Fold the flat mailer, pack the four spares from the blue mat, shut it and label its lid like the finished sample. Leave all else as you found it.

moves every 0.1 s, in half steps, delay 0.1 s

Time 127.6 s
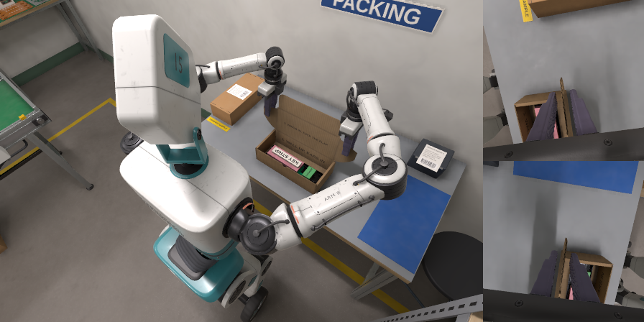C554 R577703399504600494434497425024e566633329 L509703459493600502566503575025e440644447

hold
R500500500500500500492
R500500500500500500493
L500500500500500502492
R500500500500500500497
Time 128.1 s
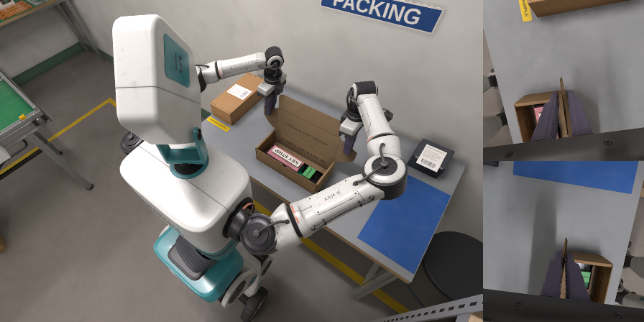C554 R577703399504600494434497425008e566633329 L509703459493600502566503575009e439644448

L502500500500500500497
R500500500500500500497 L500500500
L500500500500500500497
hold
hold
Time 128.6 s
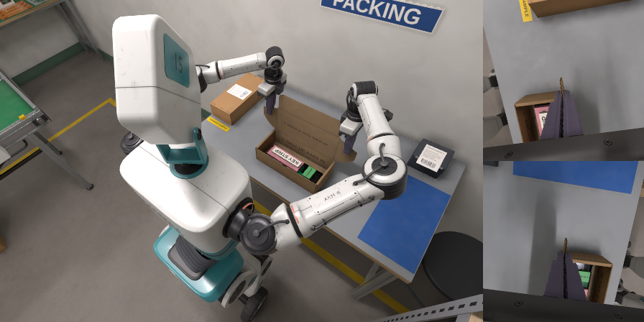C554 R577703399503600493434497425002e566633329 L509703459493600502566503575002e440644447

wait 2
R496500496500516500500 L496500496500484500500
R492500492500534498500 L494500490500466500500
R486500490500552498500 L490500484500448500500
R480500489498566498500 L491500480500434502500
R476500489498576500500e496484496 L493500474500424502500
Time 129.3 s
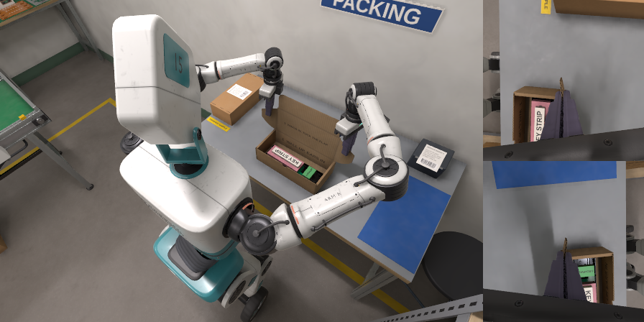C554 R575703397502600492415498448002e566632328 L507703456492600501541502591002e439644448

R472500493498582498500e496484496 L497500472500418502500
R470500497498586498500e496488500 L501500470500414502500
R470500501498586500500 L505500470500412502500
R470500507498586498500 L509500470500412502500
R470500509500586498500 L513500472502414502500
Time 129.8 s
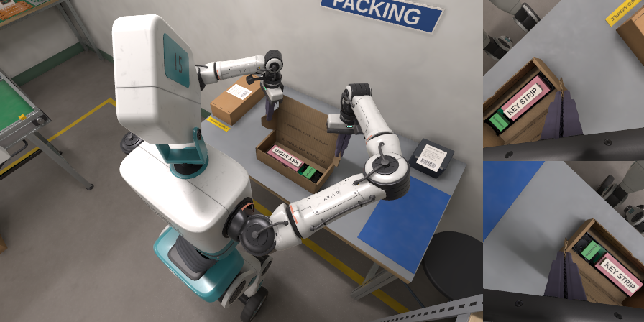C554 R568702396497600491403499523002e565629327 L507703449492600496464501593002e438644448

R472504507506578494500 L511502472506422494500
R474508503514566488500 L507506472512436488500
R476512493522542483500 L497512474519458480500
R480518485529520477500 L489516478527480475500
R480524481533506471500 L483522478533492471500
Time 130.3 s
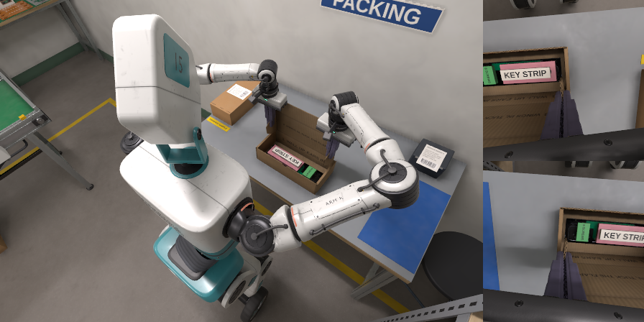C554 R561704396505600506431499572002e566626320 L508705442506600506419501559002e433644451

R483528480535502469500e504496434 L481526479535498469500
R483532478535500467500e508512444 L481530479537502469500
R485534478533498467500e515540458 L482532482537502471500
R488534482529496471500e517552474 L486532486533502475500
R492530488525496475500e514558486 L488528490529504479500
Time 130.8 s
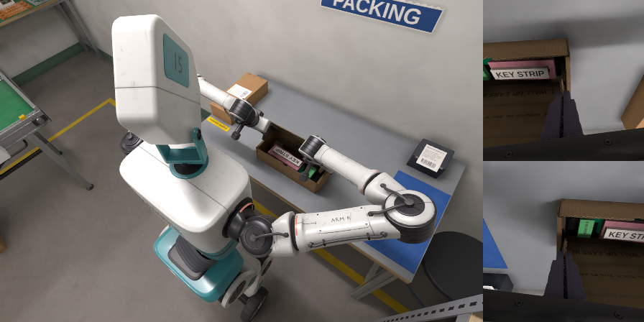C554 R556712391534586539430495571002e569629303 L504712436534586538420505560002e421645455

R494526492517496478500e512548500 L490524494526506483500
R498522494510496482500 L494520496522506487500
R500514496502498490500 L498512496514504492500
L500504498
hold
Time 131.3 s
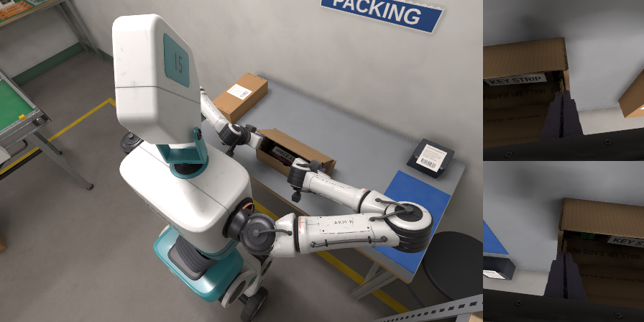C554 R555717389545573552427498568002e571640302 L502717435546572552423502564002e423650455

R500502500
R500502500496502502524
hold
hold
hold
hold
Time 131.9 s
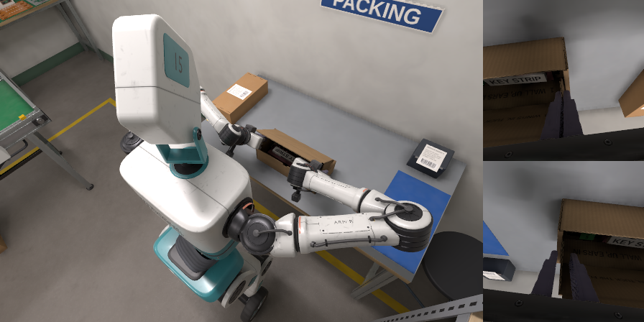C554 R554717389545573551427498568026e571640303 L502717435546572552423502564002e423650455

hold
R500496498498500502500
R490480486488502506500
R479462471482504514500e490456488
R481452457489500530500e484474414
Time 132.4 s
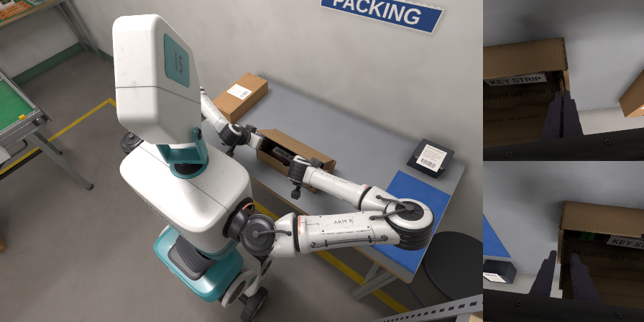C554 R553714387543578545428500569026e571638303 L502717435546572552423502564002e424650455

R491454450503496548503e474526339
R505470456516498560500e461574323
R519486469526504563500
R521494479524506567504
R514490488518502575500
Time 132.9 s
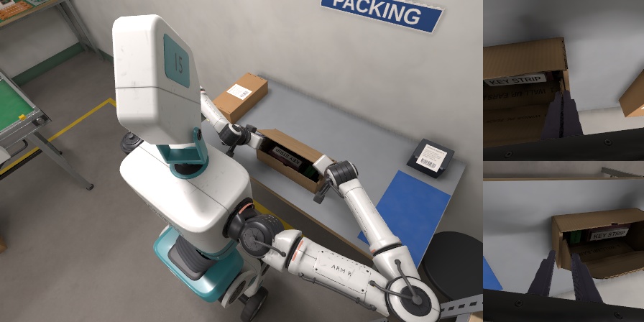C554 R554706376502584554438458567030e562647267 L502717435545572552423502564002e424650455

R506484496514498580500
R498480502512498584500
R492476506512498586500
R490474510514498590500e529496545 Le498502502
R490470512513498594500e532508559 Le498502502
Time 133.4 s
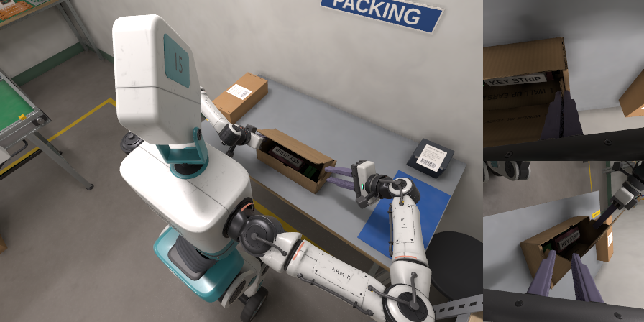C554 R555701375445554563488420559030e561652264 L502717435545572552423502564002e424650455

R484470518513500592500e534516567
R477470527514500584500
R465480535511500554500
R457492541503502522500
R457496537
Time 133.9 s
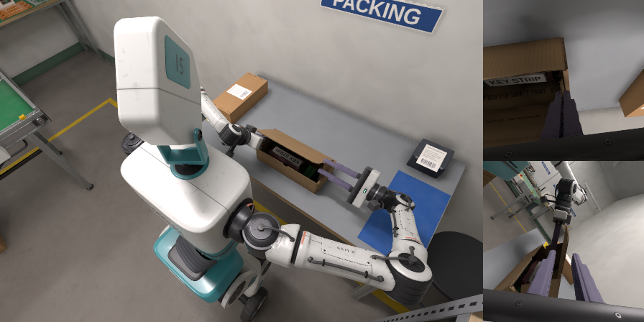C554 R548695382424500565543425551030e568656281 L502717435545572552423502564002e424650455

R465498529500500500470
R482500518
R494502506
hold
hold
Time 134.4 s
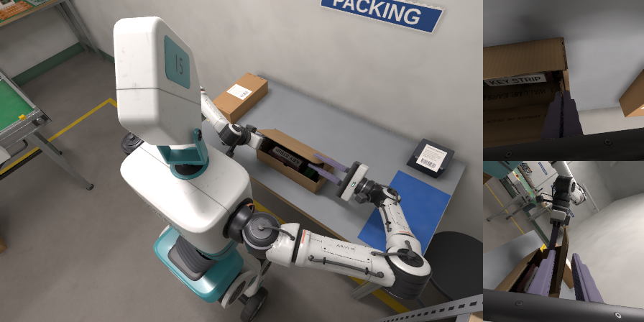C554 R542695387424500565544426551027e569657283 L502717435545572552423502564002e424650455

hold
hold
hold
L500500500500500498524
hold
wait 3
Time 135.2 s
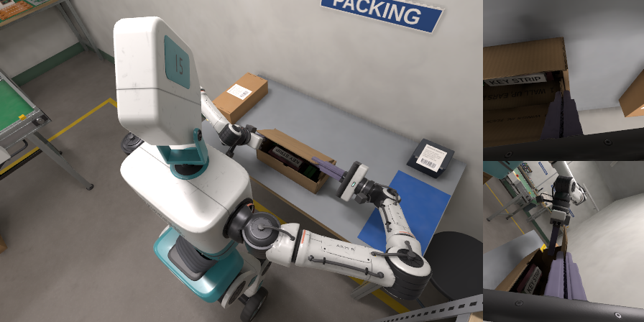C554 R542695387424500565544426551002e569657283 L502717435546572552423502564005e424650455

L500500500
hold
hold
L494490492
L481470477
L463452475500500500486
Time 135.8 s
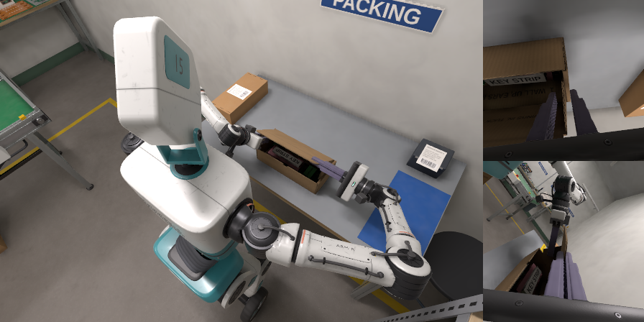C554 R542695387424500565544426551002e569657283 L501717434546572552423503564026e423650455

L442444490e464462505
L446446515502512504474
L477454539504540512500
L511462548508564518500
L539462537509574520500e400464493
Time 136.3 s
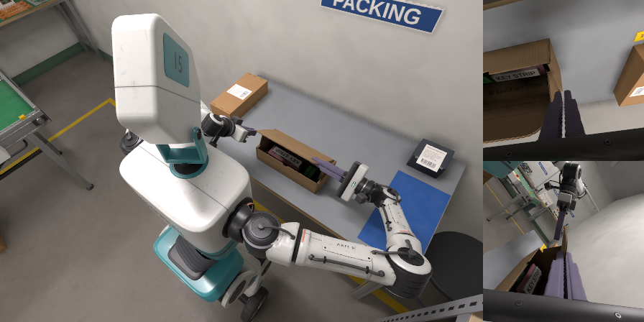C554 R542695387424500565544426551002e569656284 L491703435550573547433498574000e406641457

L557466524510576518500e452464489
L574476512510576518500
L586488504510574518500
L596506485510562514500
L601526465506546510500
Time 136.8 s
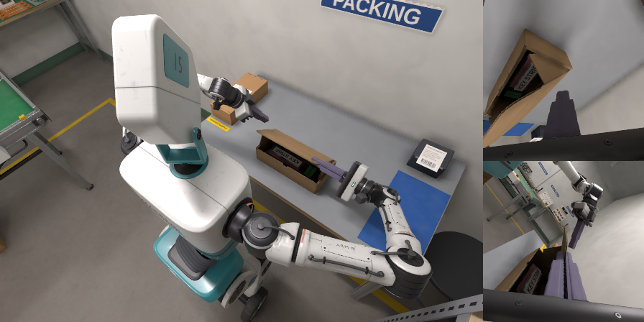C554 R542695387424500565544426551002e569656283 L507696441557581514498484599000e398634456

L601538457506536508500e612512489
L599542455506532508500e615516479
L599544453506530508500e613526471
L599544453504530506500e611534463
L599542453504530506500
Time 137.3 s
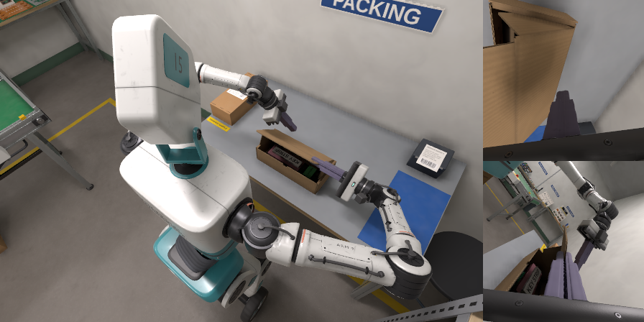C554 R542695387424500565544426551002e569656283 L535704431552585498534481592000e428638452

L597544455506530506500
L585552458506526506500
L571560464504518504500
L553568471502510502500
L537572477
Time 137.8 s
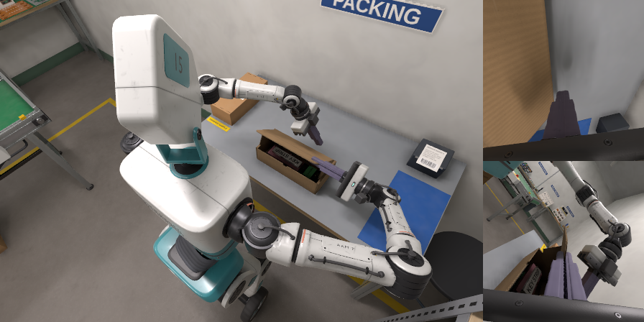C554 R542694387424500565544426551002e569656283 L560717420545588489556482581000e455650437

L516552482
L502526486
hold
hold
hold
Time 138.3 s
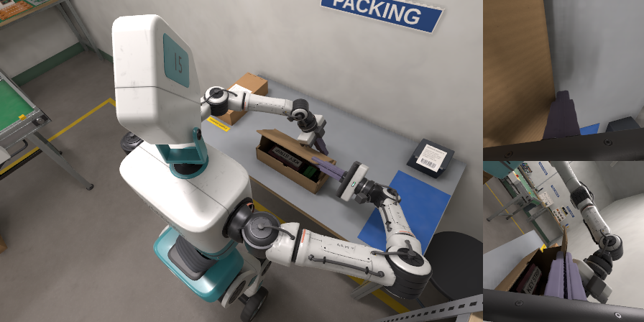C554 R542694387424500565544426551002e569656283 L564728416545589488557481580000e460657431

R492520488512500488500
R485542476529500475500
R481562469539500467500
R479572471545500461500
R483582476549500457500 L500502500
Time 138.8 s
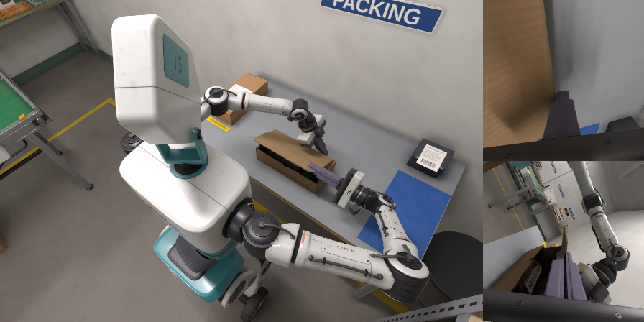C554 R538702383424500565531412536002e568659282 L564727416545589489557481580000e460656431

R488584482551502455500
R494570492549502457500
R500550498547502457500
R506524504553502453500
R510502510559502448500e500506504
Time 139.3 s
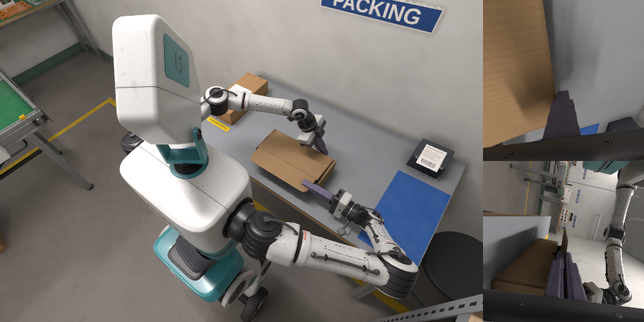C554 R535721379424500564493401491002e568668285 L564728416545589489557481580000e460656431

R516482516559502450500
R519468521553502453500
R521460525545502461500
R523456527535502471500
R523458527523502481500
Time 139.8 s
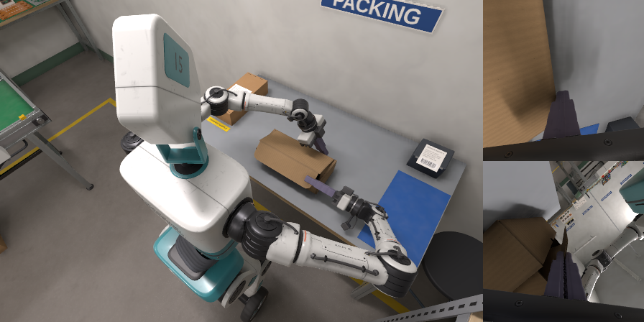C554 R539716383424500564456427448002e568668286 L564728416545589489557481580000e460656431

R519464523
R508470508484502516500
R498472498457502537500
R494474492445502549500e500476486
R494476492443500550500e500478490
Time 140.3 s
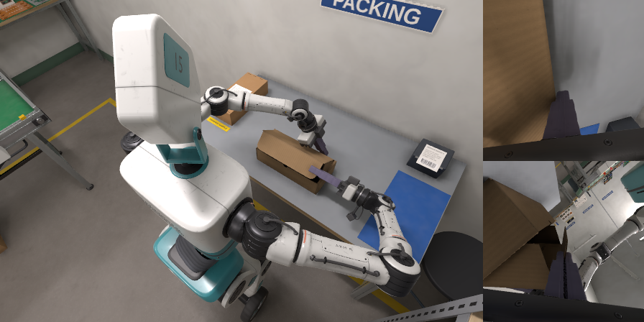C554 R542707387424500565459422453002e569665285 L564728416545589488557481580000e460656431

R496478494445500549500e498482488
R498482496453502541500e498482488
R498490498471502525500e500492496
hold
hold
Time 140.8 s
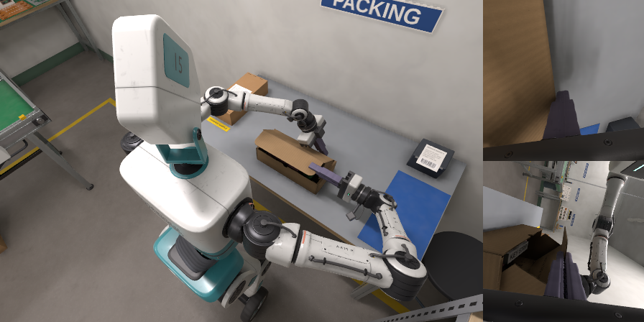C554 R541701385424500565495400494002e569661283 L564728416545589488557481580000e460657431

hold
R502502500500500500524
hold
hold
hold
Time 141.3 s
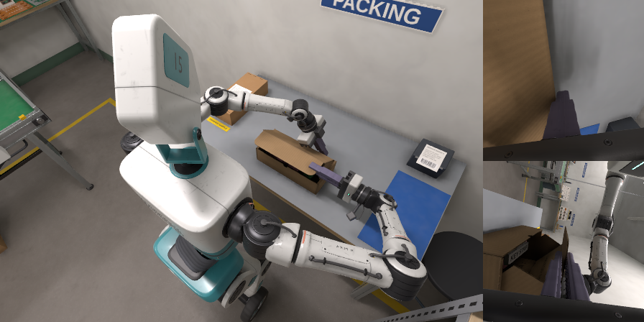C554 R541702385424500565495400495019e569661283 L564728416545589489557481580000e460657431

hold
hold
R510500490500500500508
R531500473
R543498465512500488523
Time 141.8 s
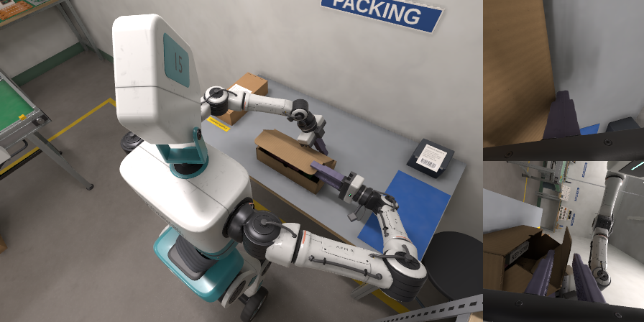C554 R543702384424500565495400495034e569661283 L564728416545589488557481580000e460656431

R541498469535500469500
R529498481555500453526
R516496494570500442500
R510496502574500436527
R506496506576498434500e502504506
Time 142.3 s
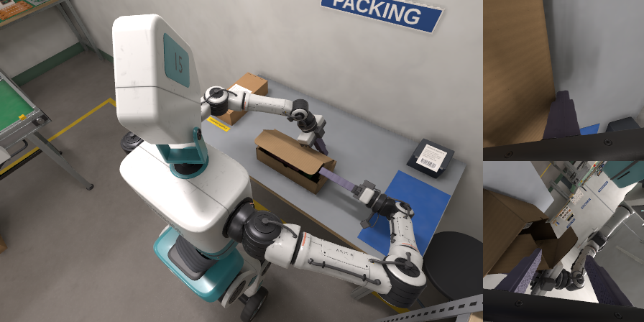C554 R551701378424500565460421453091e568662280 L564728416545589488557481580000e460656431

R500498510576498436525
R494496516572500438500
R473502527555500451500
R447508543529500475500
R441524536514500488500
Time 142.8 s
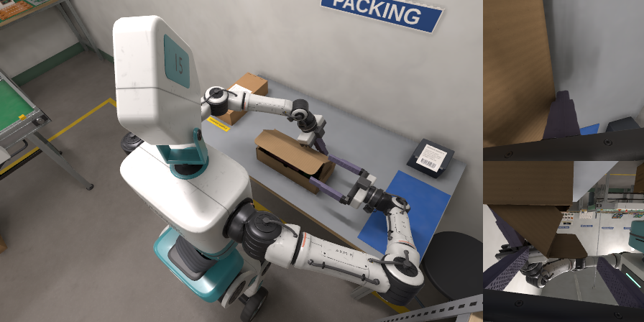C554 R547701383424500565436490424127e568664281 L564728416545589489557481580000e460657431

R460544509514500488500e500510508
R480550489518500484500 L500500498
R490546488518500484500
R496532492512500488500
hold
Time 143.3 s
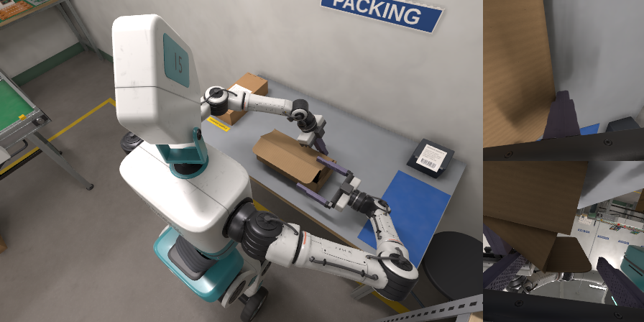C554 R539711385424499565436510424127e568668284 L564728416545589489557481580000e460656431

R500504500
hold
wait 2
R508500508494500506500
R516502516490500510500 L498500498
R514508516498500502500
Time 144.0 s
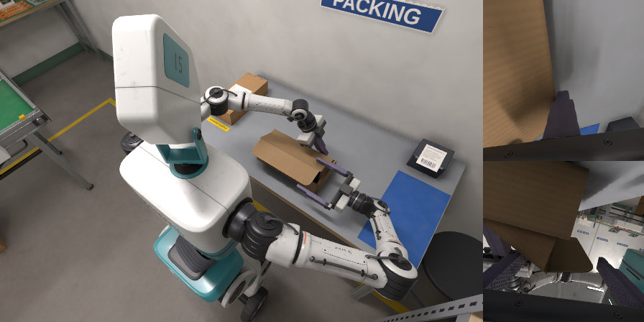C554 R540712385424500565436510424127e568669285 L564728416545589489557481580000e460656431

R508516508510500490500
R506516508512500488500
R510514510510502490500
R512512514506502494500
R514510518502500496500
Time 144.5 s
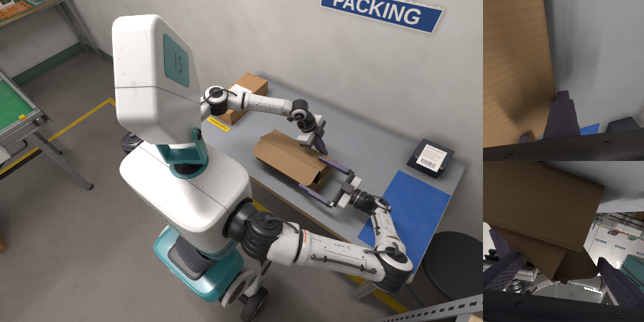C554 R542715388424500564437518425127e568672289 L564728416545589489557481580000e460656431

R517506520496500502500
R519502525490502508497
R521502525486504510500
R521502525484502512509
R523500525488502510500
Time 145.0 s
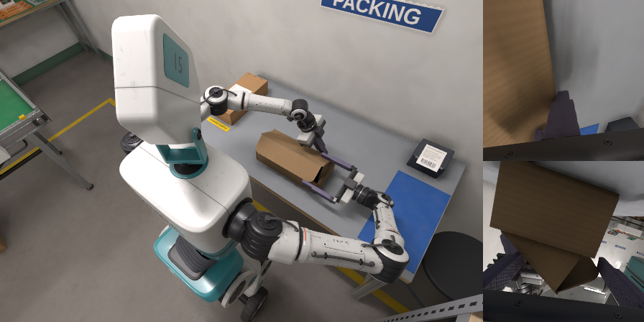C554 R546715393423500564437515424126e569673295 L564727416545589489557481580000e460656431

R521496525494502504471e503496524
R514492516
R508494508
hold
hold
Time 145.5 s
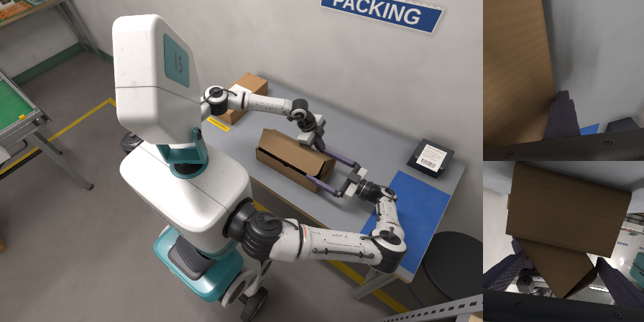C554 R549715397423501564437509423113e569674300 L564727416545589489557481580000e460656431

hold
hold
hold
L492478512
L481448522502500498500
L468420517504500504500
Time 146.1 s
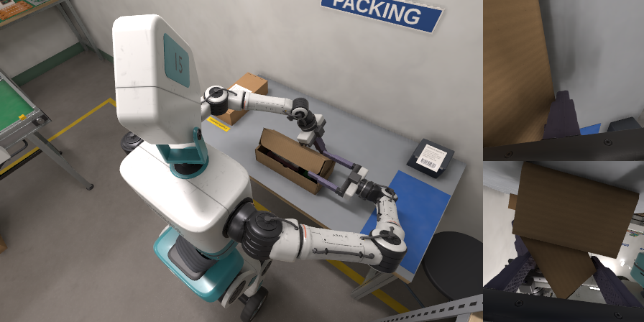C554 R550714397423500564436510424098e570673300 L563726416544589488558483580000e459655432

R500502500 L454406499508500514500
L447402477509500522500
L445412462509500524500
L451458457508500518500
L459504457504500510500
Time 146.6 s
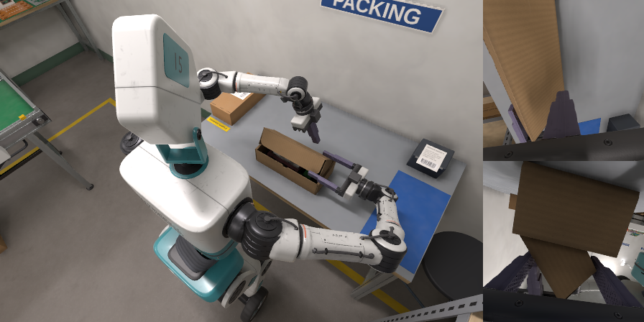C554 R550714397423500564436509424098e570673300 L551702414532595494560485579000e456638434

L469526465
R498502498 L479526475
R498502498 L484524482
R498500498500502502500 L486526482
L486530484
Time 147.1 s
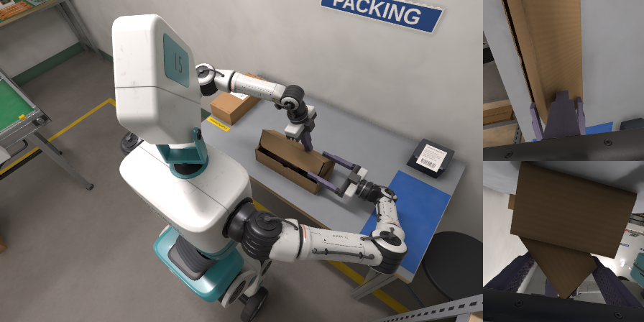C554 R549715397423501564436510424098e569673299 L543705406529596496560485578000e454636435

R500496500500502502503 L488528486
L490528488
L490528486
R502498502500500500500 L494518492
hold
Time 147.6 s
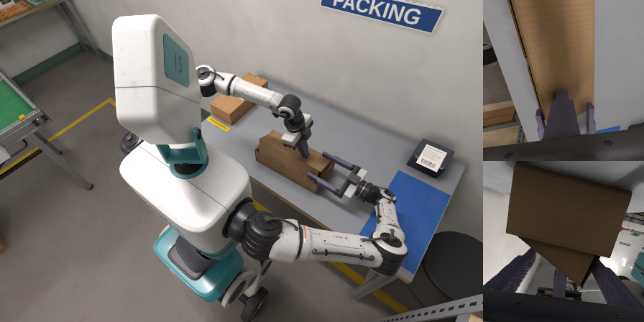C554 R549715396424500565435509424100e569673298 L540711402528596496560486578000e453638436

hold
hold
hold
R494492492
R492488482
R515488466 L496512496500498502500
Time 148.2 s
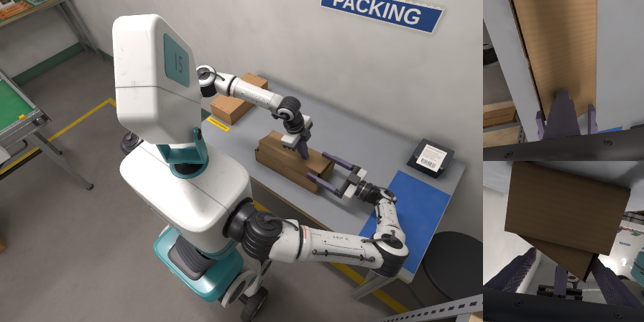C554 R548714395424500565435509424100e569673297 L540712402528596495560486578000e453638436

R543488457 L496522496500496502500
R557490452 L496530494e502504498
R559490458500500502491 L496532496
R553486477496510510500 L498532496
R544484501492520518482 L498534498
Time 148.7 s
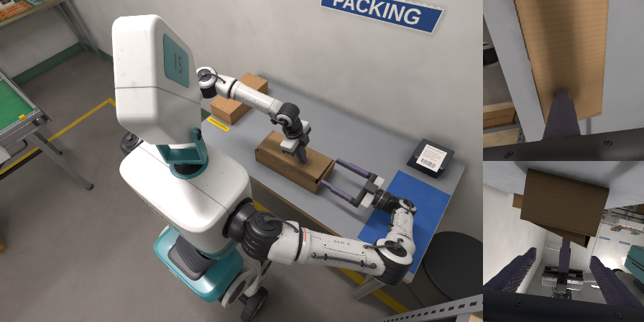C554 R561711384425500566434508425100e569671292 L539718401527596496559487580000e454639436

R540484511489526522500 L500530500
R540484513489526524475 L500520500
R540484513489526524500e497484476 L500498502
R540484513487526522491 L500476504500500500510
R540482513487526522500 L490446518498500500506
